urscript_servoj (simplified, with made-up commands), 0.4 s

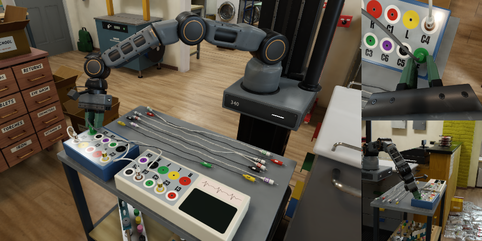R joints 41 69 47 31 56 -81, 610 -371 917, 42 20 -88, 41 -91 -1, 21. Torso joints 558. Base. Camera 1004 284 1372, -69 -50 -53, -59 81 1
servoj([0.7150, 1.2068, 0.8242, 0.5431, 0.9736, -1.4181])
rq_move(198)
set_torso([0.558])
set_base([0.000, 0.000, 0.0000])

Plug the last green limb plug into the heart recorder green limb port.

servoj([0.7110, 1.0872, 0.8023, 0.3575, 1.1327, -1.2670])
set_base([0.000, 0.000, 0.0004])
